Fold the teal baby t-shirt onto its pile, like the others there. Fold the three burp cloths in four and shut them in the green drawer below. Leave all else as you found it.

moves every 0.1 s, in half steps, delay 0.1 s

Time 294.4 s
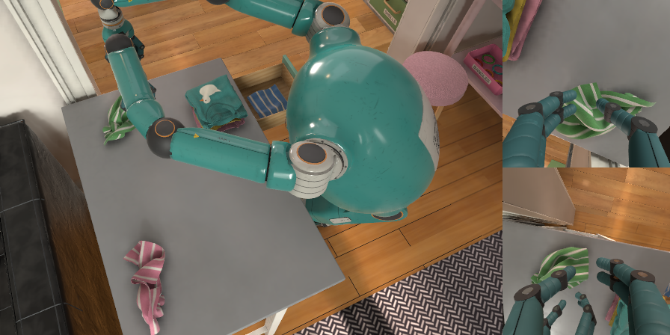C560 R410724472502600501578498563030t500476645i512523647m488523646e479675493 L418743441500600501443501418028t500523645i512478646m488478647e456689377

L494534509501466498500
L494530507500468500500
L497524505502478501500e500506506
L499516504502486501500
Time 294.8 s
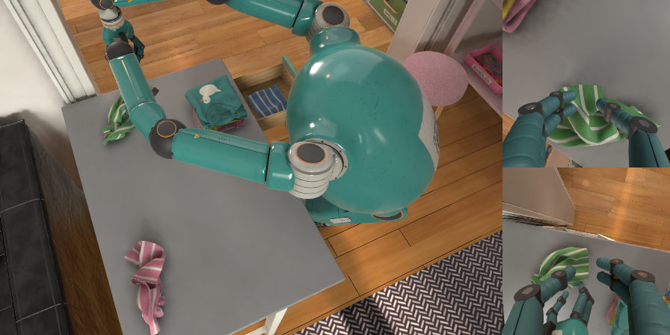C560 R410724472502600501578498563030t500476645i512523647m488523646e480674493 L417749443501600501462502407028t500523645i512478646m488478647e457692379

hold
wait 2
L500500500
hold
L500506500
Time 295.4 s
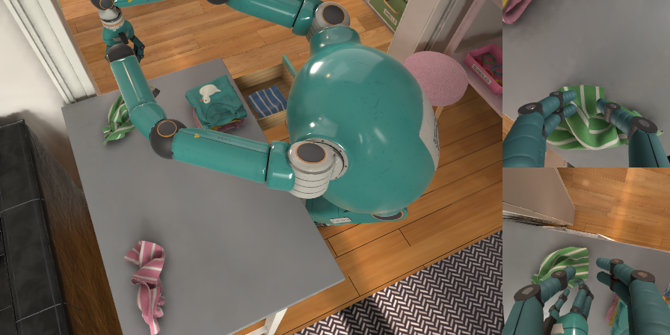C560 R410725472502600501578498563030t500476645i512523647m488523646e480674493 L417750443500600502465502406028t500523645i512478646m488478647e457692379

L501514498
L501524498
L499528498
L501522498
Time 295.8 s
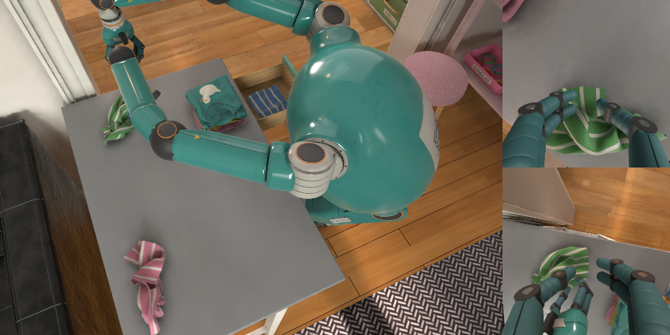C560 R410724472502600501578498563030t500476645i512523647m488523646e480674493 L417754442500600502465502406028t500523645i512478646m488478647e457695379

L501514498
hold
L500506500
Lt500500501
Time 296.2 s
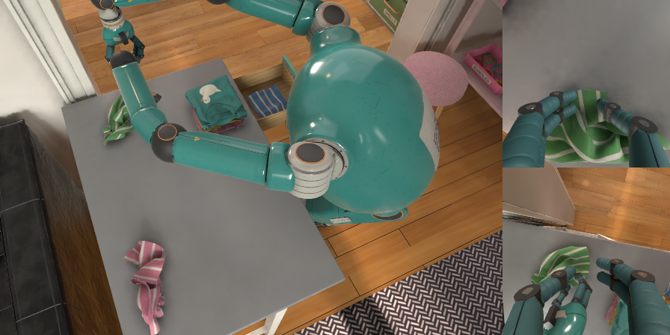C560 R410724472502600501578498563030t500476645i512523647m488523646e480674493 L417756442500600502465502406028t500523645i512478646m488478647e457695378

hold
Lt500497501i500504500m500504500
L501506502t500495500i500505500m500505500
L503508505t500495500m500505500
L504508507t500495500i500505500m500505500
L504508507t500495500i500505500m500505500
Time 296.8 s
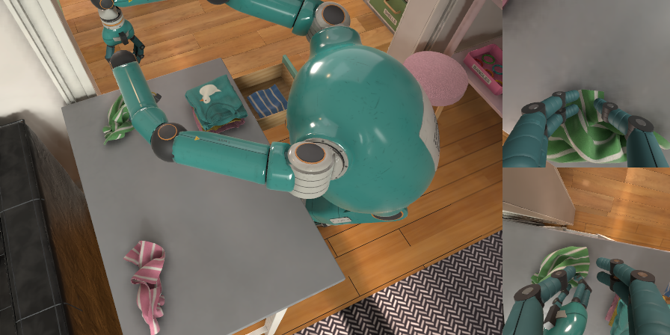C560 R410724472502600501578498563030t500476645i512523647m488523646e480674493 L417756442500600502465502406018t500518645i512483646m488483647e457695379

L504508507t500496500i500505500m500505500
L504506507t500496500i500505500m500505500
L502506507t500496500i500505500m500505500
L502506507t500496500i500505500m500504500
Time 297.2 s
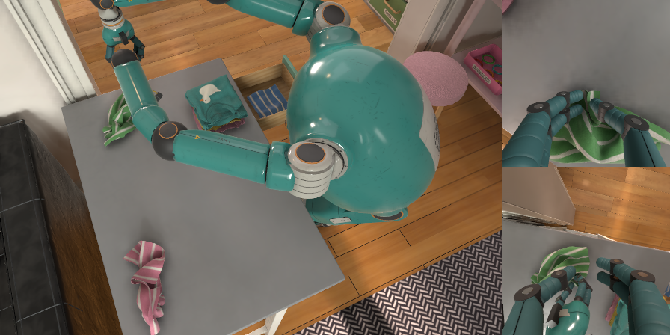C560 R410724472502600501578498563030t500476645i512523647m488523646e480674493 L418756444500600502465502406007t500513645i512489646m488489646e457695380

L502506507t500496500i500505500m500504500
L502506507i500505500m500504500
L503506505t500496500i500505500m500504500
Lt500501500i500505500m500505500
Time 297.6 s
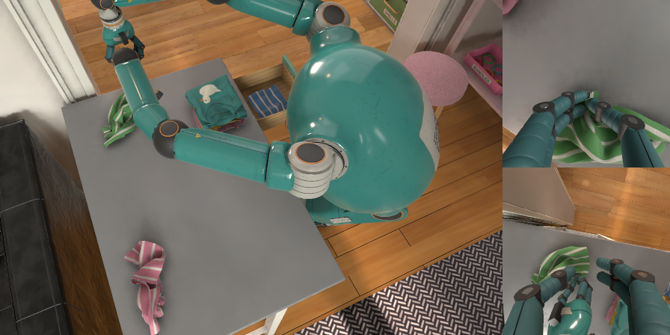C560 R410724472502600501578498563030t500476645i512523647m488523646e480674493 L418756445500600502465502406000t500510645i512494647m488493647e457695381

L503508503i500505500m500505500
Lm500506500
Lt500494498i500504498m500503498
L501508498t500484493i500510494m500510494
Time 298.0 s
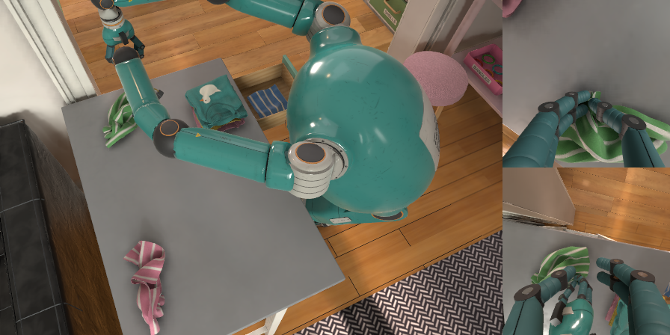C560 R410724472502600501578498563030t500476645i512523647m488523646e480674493 L419755446500600502465502406000t500512646i512498647m488496647e457695382

Lt500475487i500516490m500516490
Lt500475486i500518489m500518490
L502504501t500477487i500517490m500517491
L502494501
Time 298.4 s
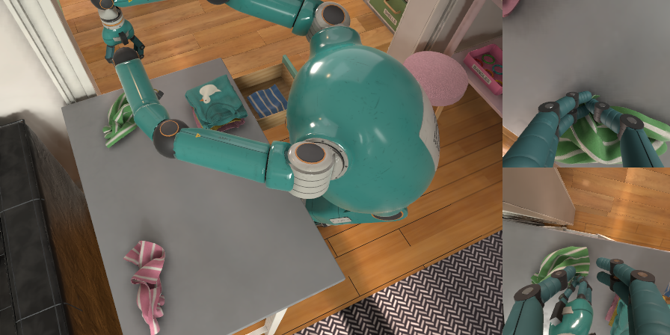C560 R410724472502600501578498563030t500476645i512523647m488523646e480674493 L418756445500600502465502406000t500508644i512499645m488498645e457696381

L502480501
L504458499
L505442495
L506436491
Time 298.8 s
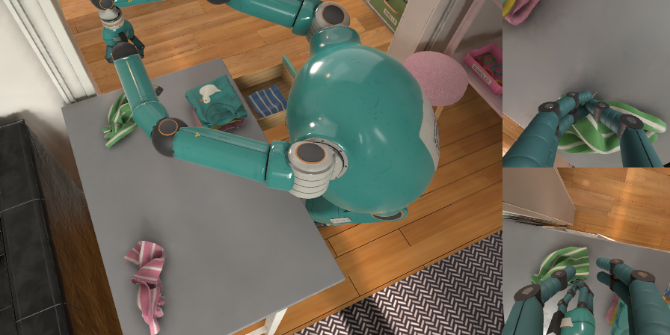C560 R410724472502600501578498563030t500476645i512523647m488523646e480674493 L419748445500600502465502406000t500507644i512499645m488498645e457692380

L509434490
L509438488e497462489
L509446488e500464485
L507460489
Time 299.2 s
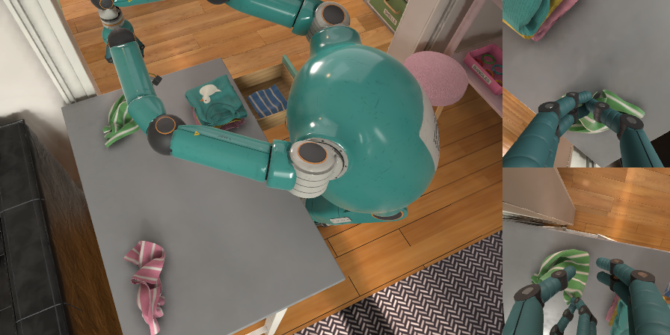C560 R410724472502600501578498563030t500476645i512523647m488523646e480674493 L421735443500600502465502406000t500507644i512499645m488498645e456684377

L506476493
L503490497
hold
hold
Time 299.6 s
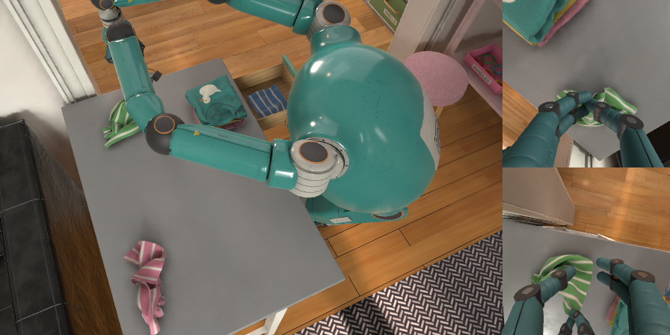C560 R410725472502600501578498563030t500476645i512523647m488523646e480674493 L422731442500600502465502406000t500507644i512499645m488498645e456683376

R507496506496502499500 L498488499
R515490514490506497500t500503499i500497499m500498499 L495472497502500499500
R524486525485510496500t500499500i500499500m500501500 L494454492504502499500
R532482529479512494500t500503500i500498500m500498500 L491442487506502500500
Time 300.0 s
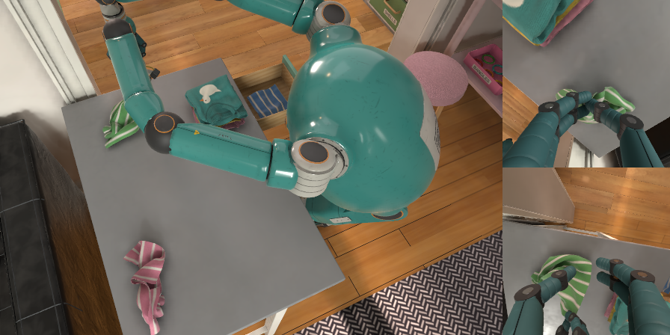C560 R413723475503600495580501560027t500477645i512521646m488522646e482673499 L421726441501600504465504407000t500507644i512499645m488498645e456680375

R537480531475514493500t500506498i500495499m500495499 L494436484508502500500
R540480529473514491500t500509497i500493498m500493498 L496436482510502501500
R540480529473514491500t500498501i500502501m500501501 L499434481510502501500
R538482527473516493500i500505501 L502436478509504498500
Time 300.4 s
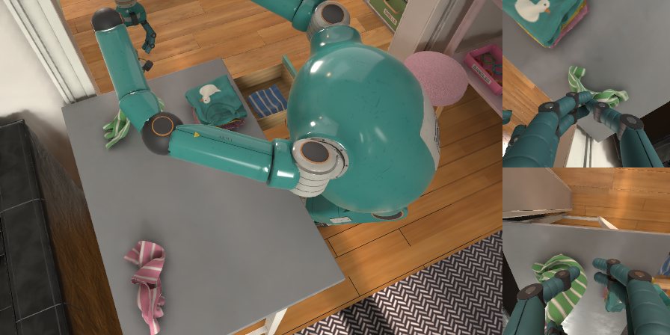C560 R421718481507597476586506550018t500483643i512517645m488518645e488674514 L420712437500599511463510408000t500507644i512499645m488499645e456675370

R537486524473516493500t500494502 L506440479509504498500e502472476
R535488524473514491500 L506442477508502500500e503470472
R532490521473514491500 L509446475508502500500
R529492516473516493500 L511448476509504498500
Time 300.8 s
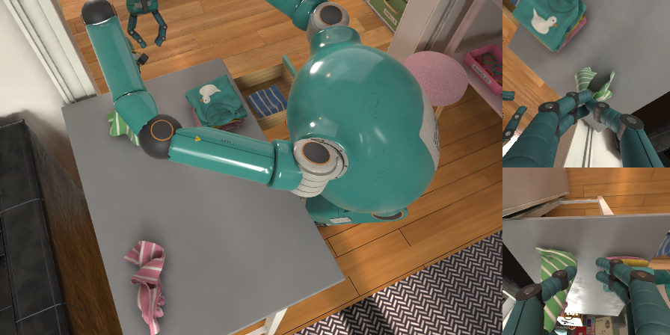C560 R428715485508590457592510539028t500477645i512522646m488522647e495676525 L422699432501599517461516409000t500507644i512499645m488499645e457669364

R530496510473516493500 L511454476509502498500
R534498505473514493500 L512456476511502499500
R536498495473514493500 L518458472509504498500
R540498490473514491500 L523458469508504500500
